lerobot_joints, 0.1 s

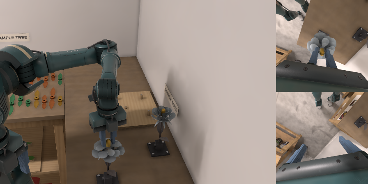R joints 126 41 -99 107 -59 97 -114, 387 -153 1241, 0 0 -100, 0 100 0, 110. L joints 98 50 -89 110 -83 95 -155, 431 207 1111, 1 0 -100, 58 82 1, 24. Torso joints 485. Base. Camera 825 -409 1800, -36 75 -55, 88 47 6
{"right_j1.pos": 126.5, "right_j2.pos": 40.9, "right_j3.pos": -98.8, "right_j4.pos": 107.2, "right_j5.pos": -59.3, "right_j6.pos": 96.7, "right_j7.pos": -114.1, "right_grip.pos": 100, "left_j1.pos": 98.2, "left_j2.pos": 50.3, "left_j3.pos": -89.0, "left_j4.pos": 109.8, "left_j5.pos": -83.3, "left_j6.pos": 94.9, "left_j7.pos": -155.3, "left_grip.pos": 22, "t1.pos": 484.5, "forward.pos": 0.0, "left.pos": 0.0, "turn_left.pos": 0.0}

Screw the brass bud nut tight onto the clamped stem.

{"right_j1.pos": 126.5, "right_j2.pos": 40.9, "right_j3.pos": -98.8, "right_j4.pos": 107.2, "right_j5.pos": -59.3, "right_j6.pos": 96.7, "right_j7.pos": -114.1, "right_grip.pos": 100, "left_j1.pos": 98.3, "left_j2.pos": 50.1, "left_j3.pos": -89.0, "left_j4.pos": 109.7, "left_j5.pos": -83.3, "left_j6.pos": 95.2, "left_j7.pos": -134.8, "left_grip.pos": 27, "t1.pos": 484.6, "forward.pos": 0.1, "left.pos": 0.0, "turn_left.pos": 0.0}
